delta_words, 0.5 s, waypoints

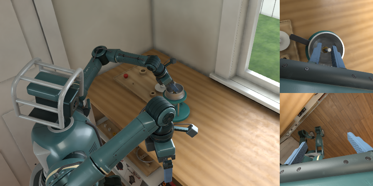R 17 687 516, 0 100 0, 21 0 -98, 110. L 116 906 1151, 51 85 12, 24 0 -97, 27. Base. Camera 1079, -5 63 78, 100 7 0

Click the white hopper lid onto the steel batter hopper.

R right 0 L left 9 up 71 away 38 tipaway 0 open 40 B500500500
